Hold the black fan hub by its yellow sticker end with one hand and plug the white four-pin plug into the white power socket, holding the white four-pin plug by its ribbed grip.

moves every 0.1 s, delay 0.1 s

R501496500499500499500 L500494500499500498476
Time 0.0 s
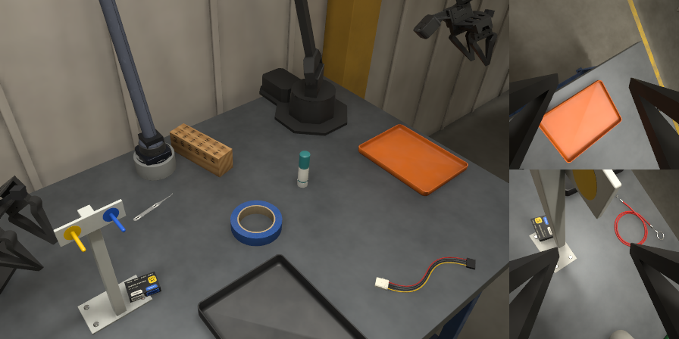C541 R422642357558579481503474403066 L631636494542586470507464407066

R498486500497497499500 L501494496499498500500
R493471500493494499500 L502496490497495502500
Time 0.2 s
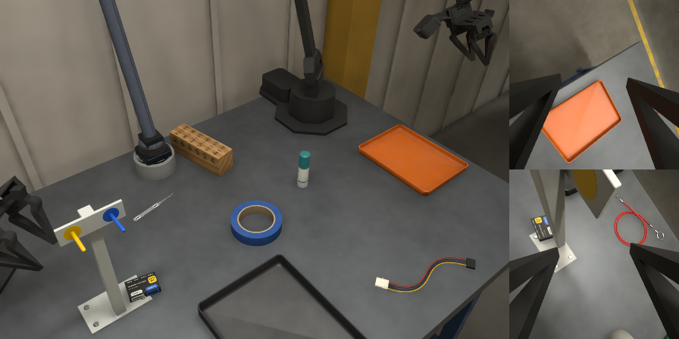C541 R422642357558579480503474403066 L631636494542586470507464407056

R489457500489488500500 L502498483496492504500
R488449502487485501500 L503500477495489506500
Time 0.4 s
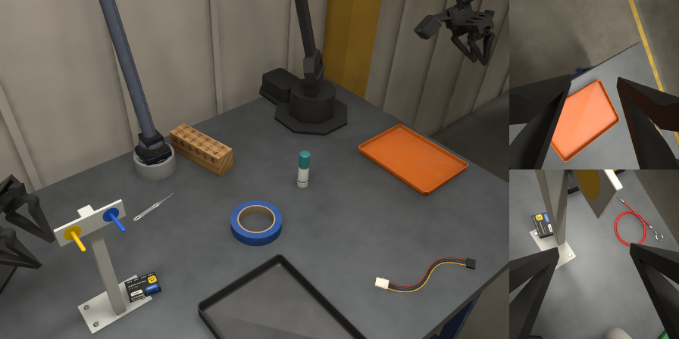C541 R421640358557580481507472404066 L631636493541586470511463408042

R490454503488484503500 L503501474495488508500
R495466505491485504500 L502502472495487509500
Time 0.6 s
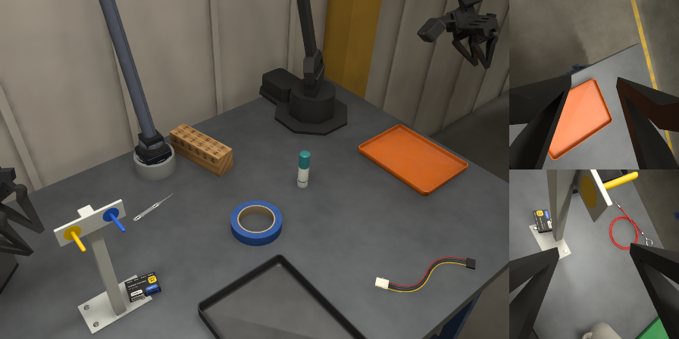C541 R419634358557580481516466407066 L631637489539587470519461410042

R499476504494487505500 L502502471495486509500
R502483504495488506500 L502503470495486508500
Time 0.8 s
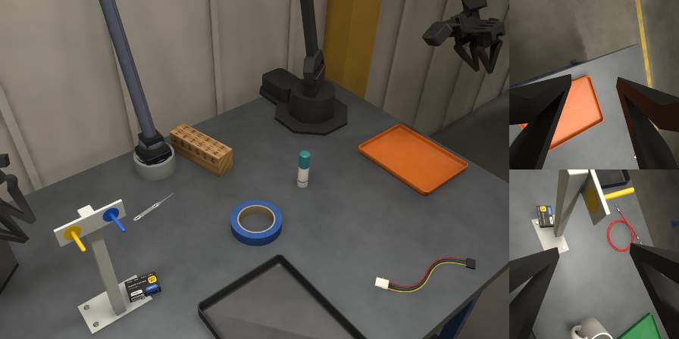C541 R418630359556581482525462411066 L631638485536588471528460413042

R505486505496486507500 L501503469496486508500
R506484508494483508500 L500503467496486508500
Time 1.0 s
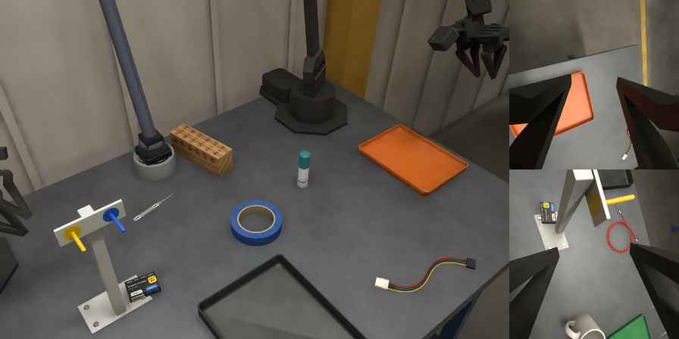C541 R418628359554582483532462413066 L631640481534590472537459417042

R508483510494480508500 L499503466496486508500
R509483513494478508500 L499503466496485508500
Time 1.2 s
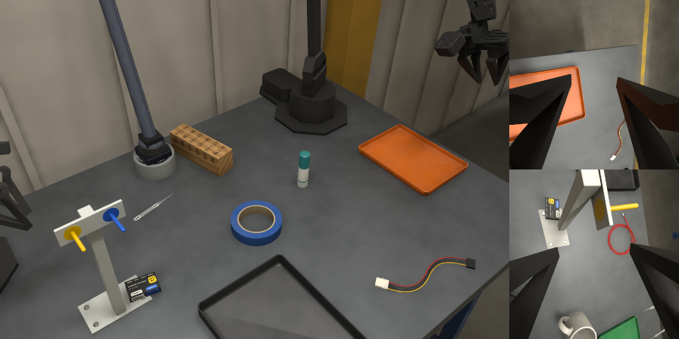C541 R419626360552585486542461418066 L631641476532591473546460421042

R511485514495477509500 L498503466496485507500
R512487515495476509500 L497504466497485507500
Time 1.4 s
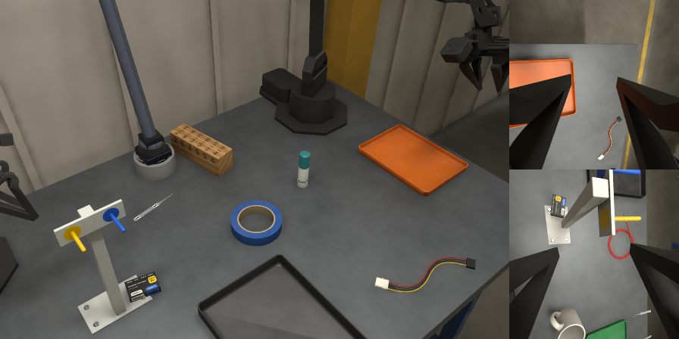C541 R420624362549587489553461425066 L631642471529592474555461426042

R515490517496476509500 L495504465497485507500
R516491518497476508500 L494505464497485507500
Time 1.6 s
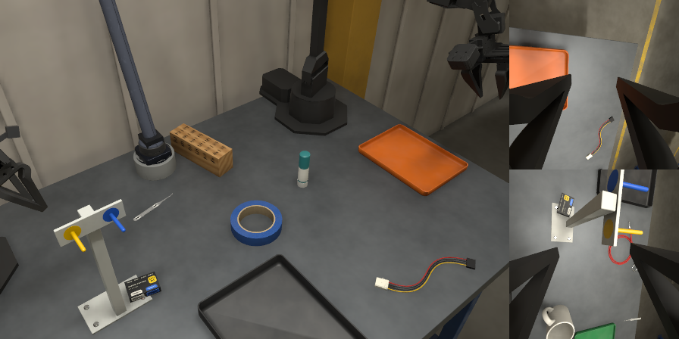C541 R421623365545589493564462433066 L630644466527593475563463432042

R518493519497476508500 L493504463497485506500
R519495520498476507500 L492504462497484506500
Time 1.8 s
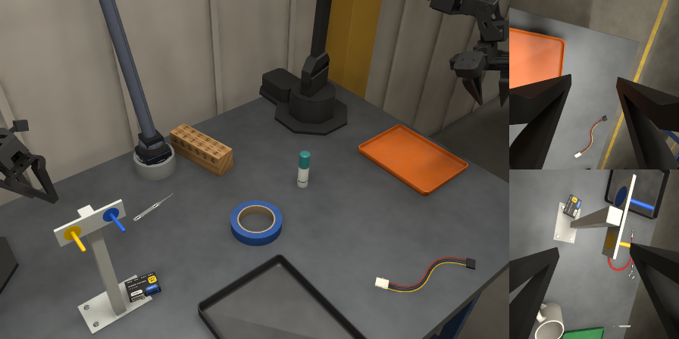C541 R424622367541591497574465443066 L629646461525594476571465438042

R519497521498476507500 L491504462498484506500
R519499521498476507500 L490504462498484506500
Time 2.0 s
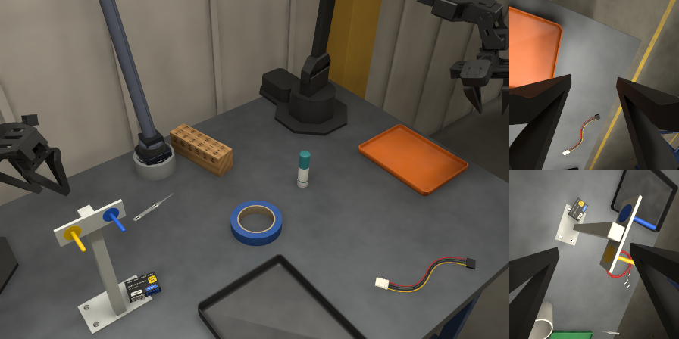C541 R426622370537593501582468453066 L627647456524594477578468446042

R519500522498475508500 L488505462498484505500
R519501524499475508500 L487505462498484505500
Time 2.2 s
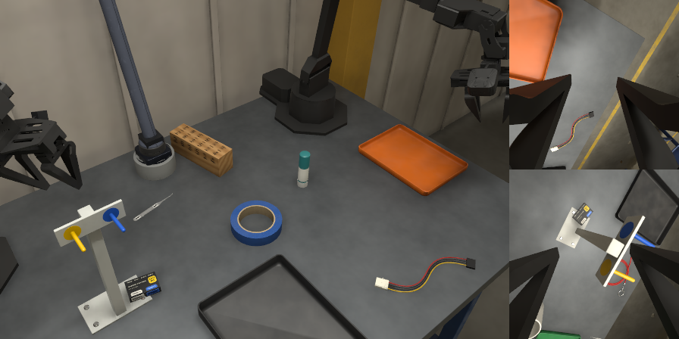C541 R429622373532595505589471465066 L626649450522595479584471454042

R520502525499475508500 L485506462498484504500
R520503526499476507500 L485506462498484504500
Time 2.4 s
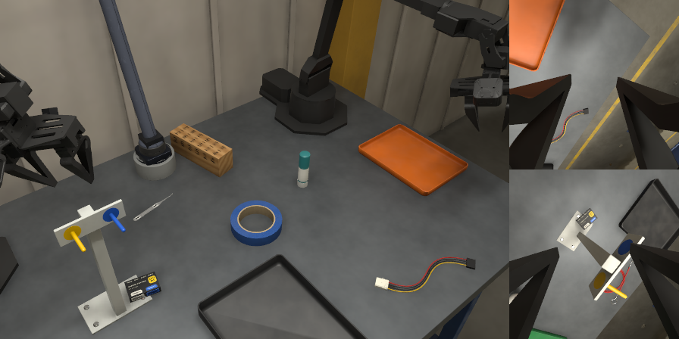C541 R432623376526596508594476478066 L623651445520596480589473462042

R520504527499476507500 L484506462498484504500
R519504528500475507500 L483506462498483504500
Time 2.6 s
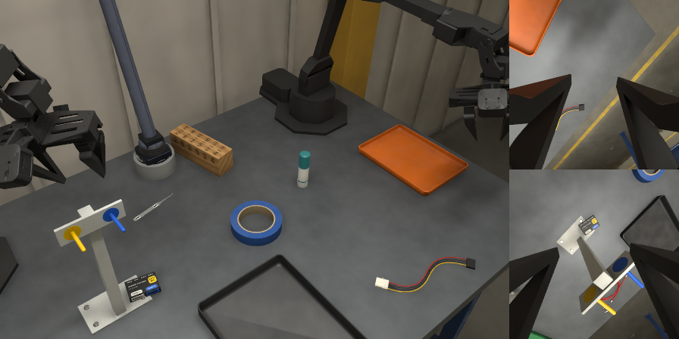C541 R435624380521597510597480490066 L621653439520596482593476471042

R519505529500475507500 L482506462498483503500
R518506528500475507500 L481507462498483503500
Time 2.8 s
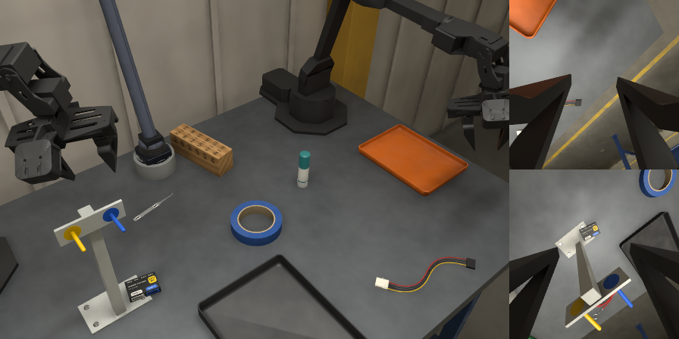C541 R437626384515598513599484503066 L618655434518597483596478480042

R517507527500476507500 L480507463498483502500
R517508526500475507500 L480507463498483502500
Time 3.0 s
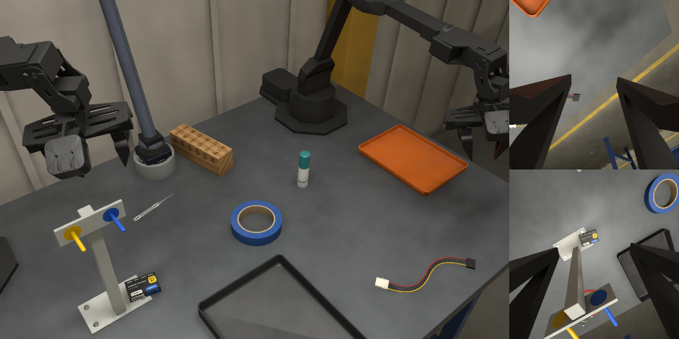C541 R440627388509599514598489516066 L615657428518597484598480490042

R516510524500475507500 L478507464497483502500
R516511522499475507500 L477508464497483502500
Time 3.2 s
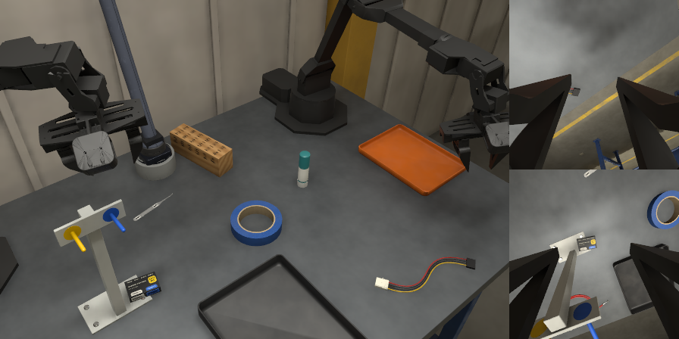C541 R442629392503599515595493529066 L612659423518597486598482500042

R515512520499476507500 L475508465497483501500
R514513519499476507500 L474507465498483501500
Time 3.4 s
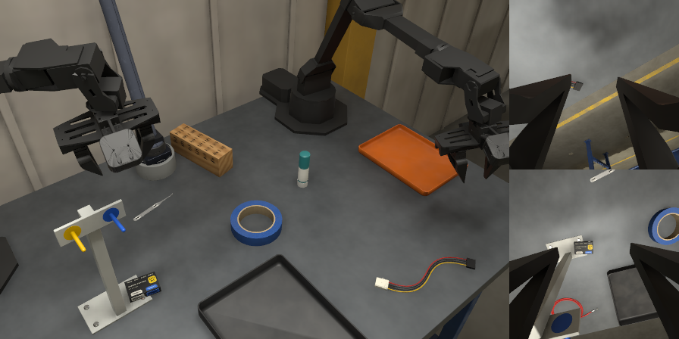C541 R445632395496599515591497542066 L608662418517598487598484510042

R513514517500476507500 L473506466497483501500
R513516514500476507500 L473506467497483501500
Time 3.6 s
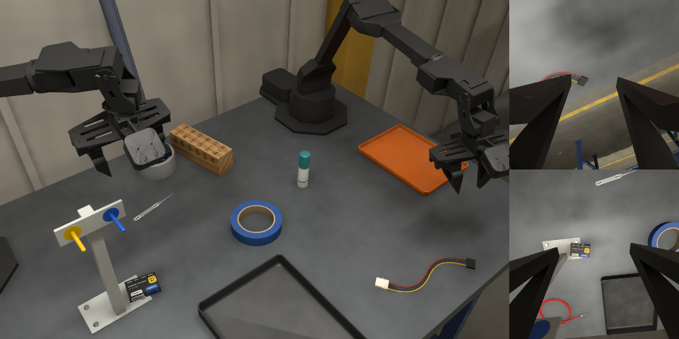C541 R447634398490599513584501554066 L604664413518598488597485520042

R512517511500476507500 L473507468497483500500
R512518508500476507500 L473508470497483500500
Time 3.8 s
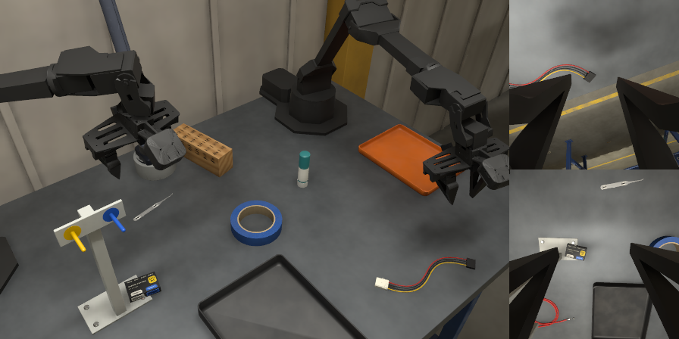C541 R449637400484598512576505564066 L600666408518598489594486530042

R511519505500476508500 L472508471496483500500
R510521501499477508500 L472508472496483499500
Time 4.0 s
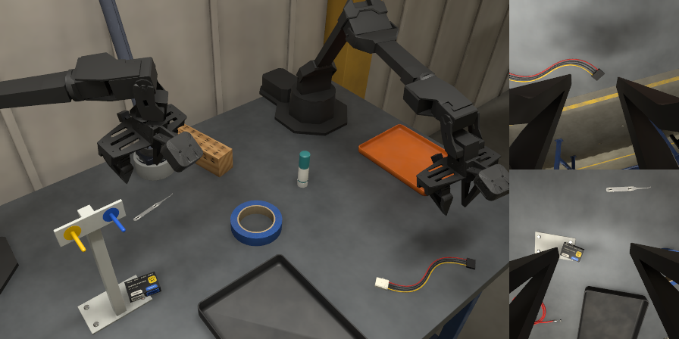C541 R450641401478597509567508574066 L595669404518598490591487539042

R509523498499477509500 L472507473496482499500
R508524495500477509500 L472506474496482499500
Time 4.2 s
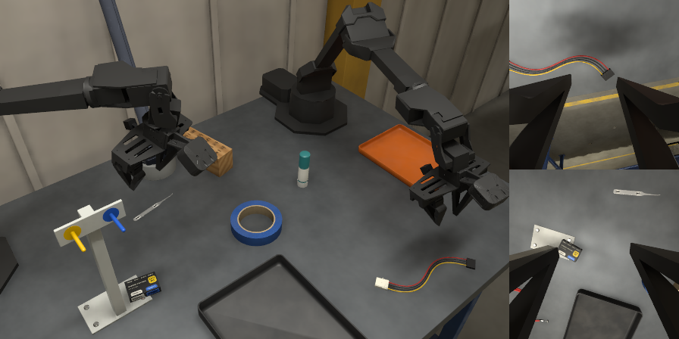C541 R452645401472596506556511582066 L591671400519598490587488549042

R507526492500477510500 L473505476495483499500
R507527489501478510500 L473505477495483499500
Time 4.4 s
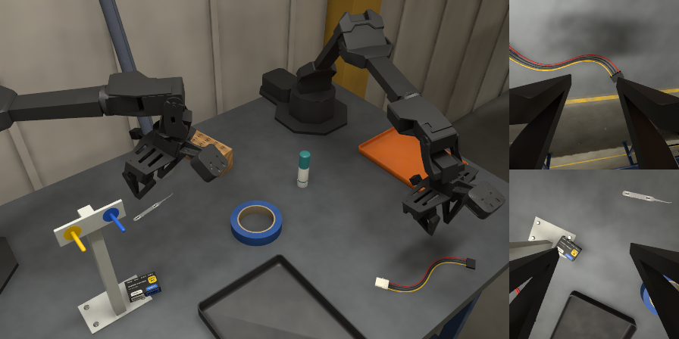C541 R453649400466594502545514588066 L587673397520598491581488558042

R506528486501478511500 L474504477495483499500
R505529484501479511500 L474504478495483499500
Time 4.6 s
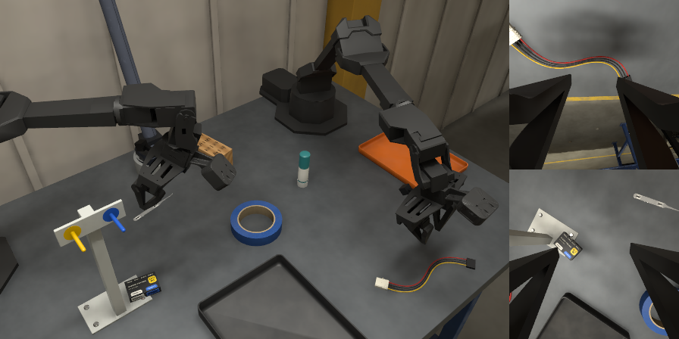C541 R453654398460592498532516593066 L583676394521597491575490565042

R504529481501479511500 L474504479494483499500
R503529480501480512500 L475504479494483499500
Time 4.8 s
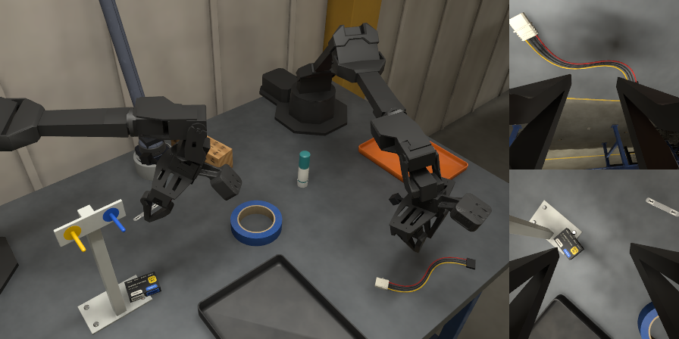C541 R454660396455589494519517597066 L579678391522597492568491573042

R502529479502480513500 L475504480494483499500
R502529480503481514500 L476503480494483498500
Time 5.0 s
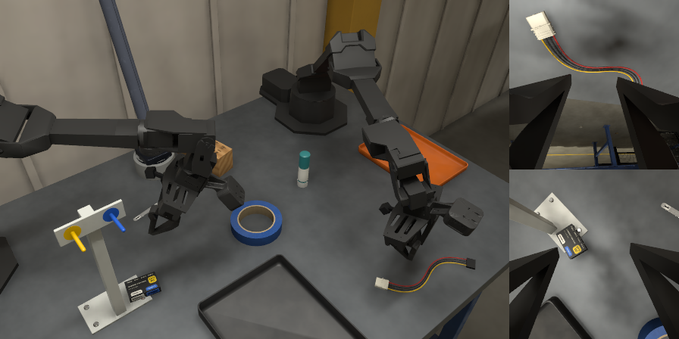C541 R454665393449586489507517598066 L575680388523597492560493579042

R501530481503481514500 L476503482494483498500
R500530480503482514500 L477504484493483498500
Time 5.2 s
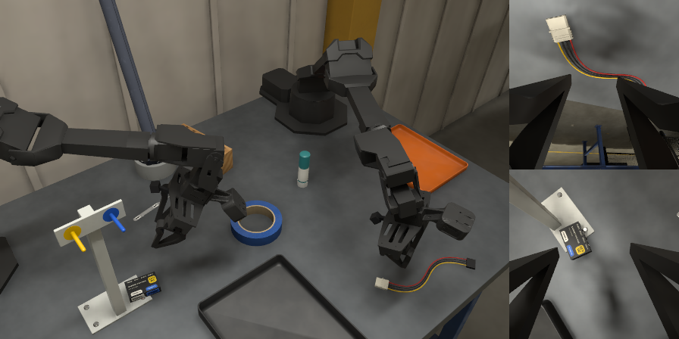C541 R454670390444581485494515599066 L571682385524597492552494585042

R498527482503484513500 L479503486493485499500
R497521484503487511500 L483500488494487499500
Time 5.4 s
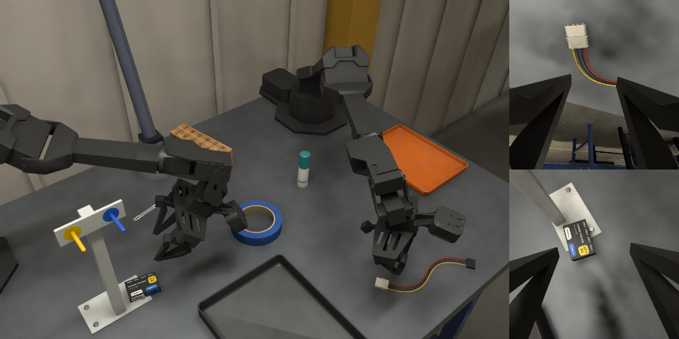C541 R454676388439577480483512598066 L567684384526596492543496590042

R497516487502489510500 L489497489495491499500
R496514488502490509500
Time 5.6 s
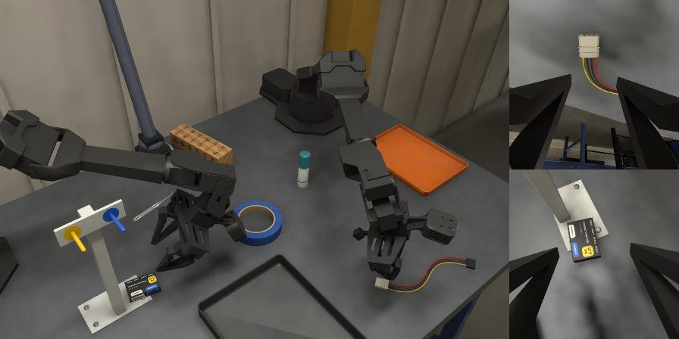C541 R453679385436573477475508597066 L565685382526596492537498593042

R495514488502491509500
R495513488502492509500
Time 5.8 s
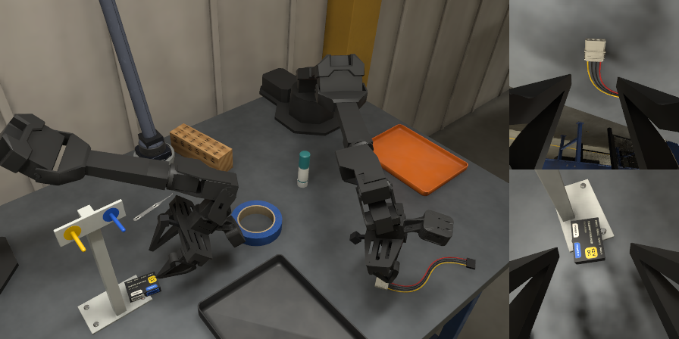C541 R453682384434571474469506595066 L564686381527596492535498594042

R495510490502493508500
R497506493
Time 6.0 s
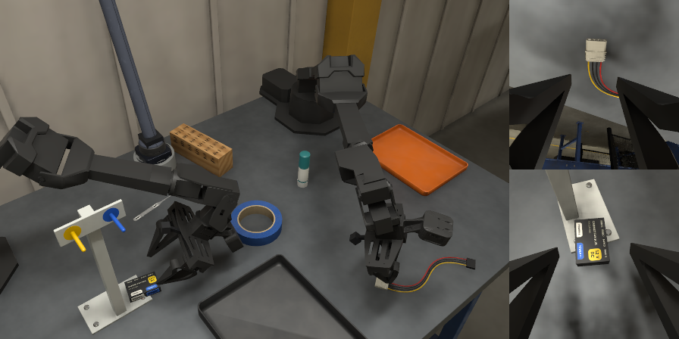C541 R452685382432568472465503594066 L564686381527596492534498594042

hold
hold
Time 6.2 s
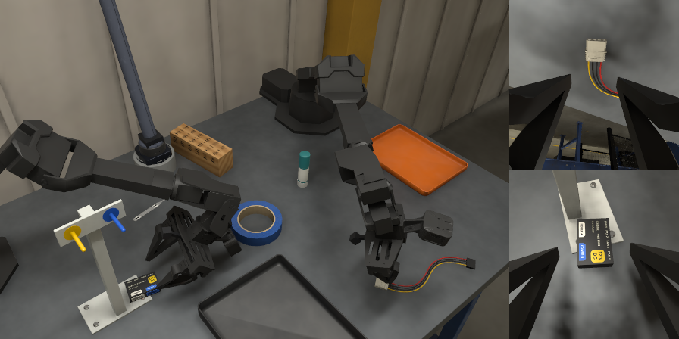C541 R452686381431566471462501593066 L564686381527596492534499594042

R499499498499500500500
R497506498496499500500 L500492498497500500500
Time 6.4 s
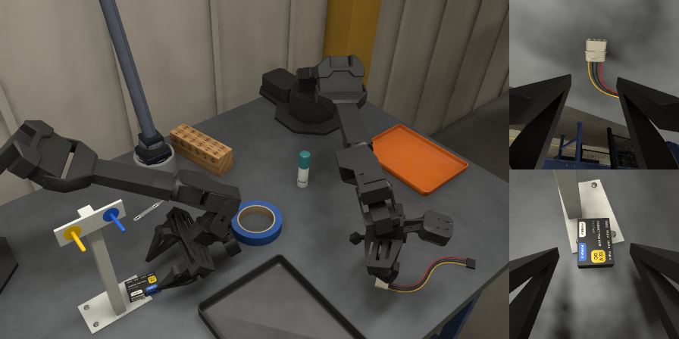C541 R452686381430566471462501593066 L564686381527596492534499594042

R494515497493499499500 L501496499496499501500
R494518497 L500508500497499502500
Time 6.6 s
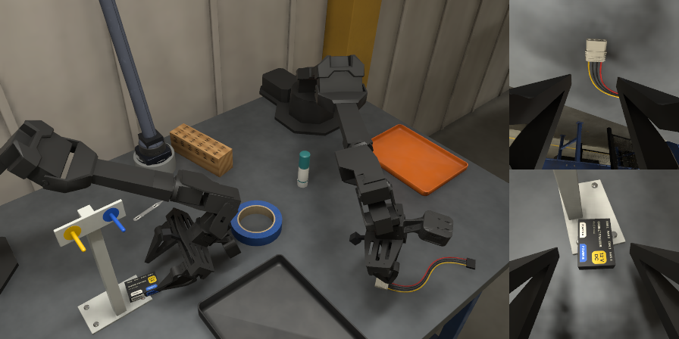C541 R451687381430565470462502592066 L564687381527596492534498594042

R494517497 L500514501498499502500
R496511498 L502510500
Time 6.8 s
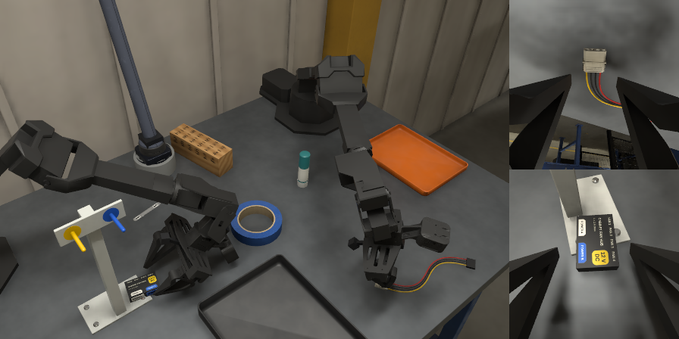C541 R450690380431564467462506592066 L563691382526596493534498594042

R498506498 L503507498
R499502499 L503502497
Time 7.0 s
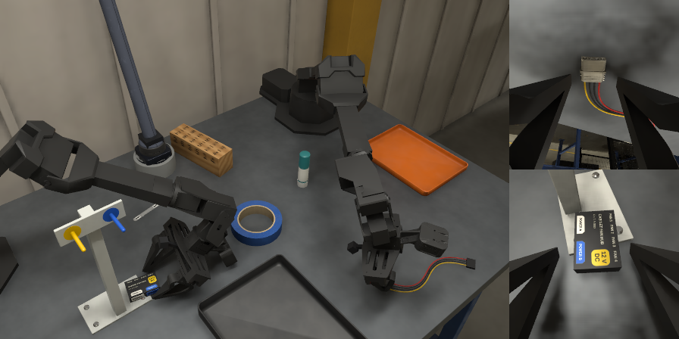C541 R449693380431564467461506592066 L563694382525597493534498594042

L502499496
hold
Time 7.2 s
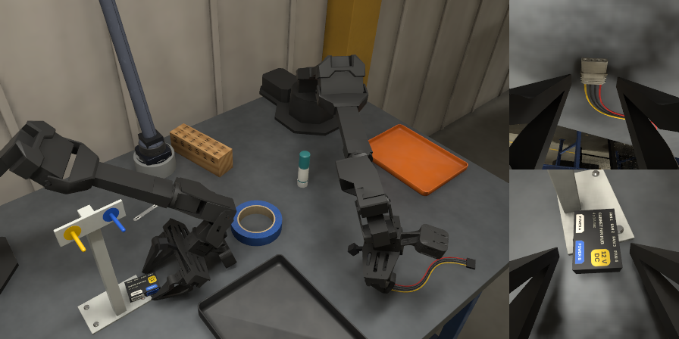C541 R449693380431564467461506592066 L564695382525596492534499594042

hold
hold
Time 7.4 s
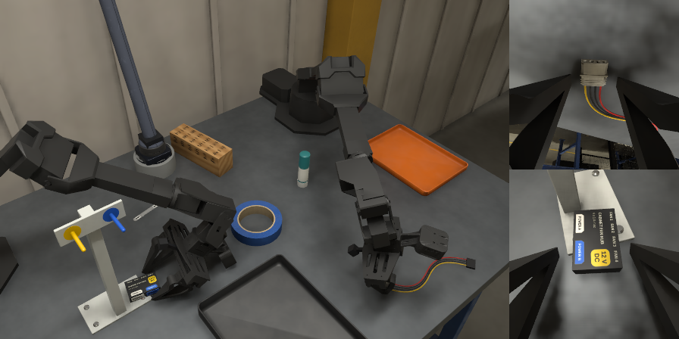C541 R449693380431564467461506592066 L564695382525596492534499594042

R500498501499500499460 L501495497498500500460
R499497502499500500460 L500495497498499501460
R499497502499500500460 L500495498498499501462
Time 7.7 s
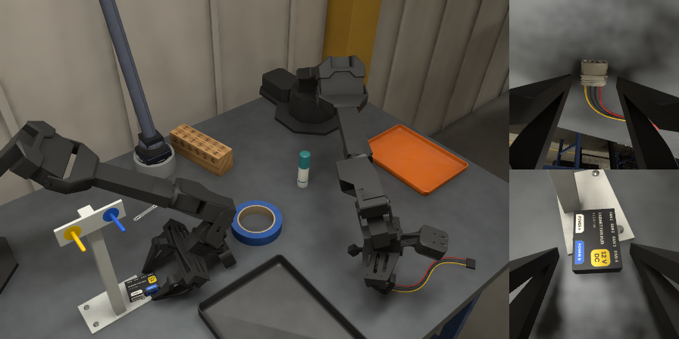C541 R449693380431564467461506592066 L564695382525596492534499594038

R500496502499500500460
R500496502499500500460
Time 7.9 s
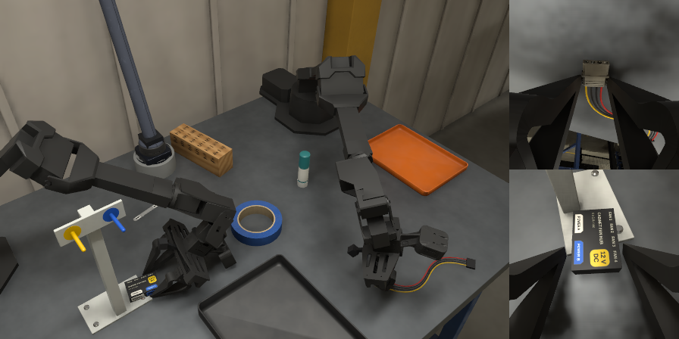C541 R449693380431564467461506592048 L564696382524597492534500594023

R500496501499500500460
hold
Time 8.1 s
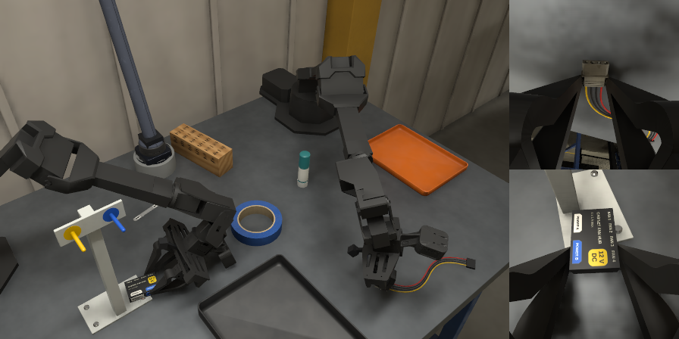C541 R449693380431564466462507592039 L564696382524597492533500594022

hold
L498484501498499499500
L493474505497497499500
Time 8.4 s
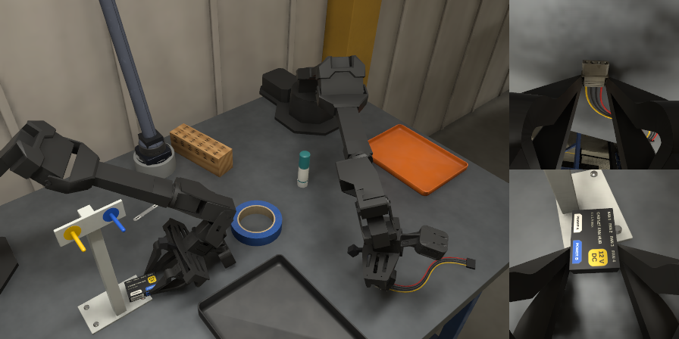C541 R449693380431564466462507592039 L564696382524597492533500594022

L482469514497493499500
L470467522496488500500
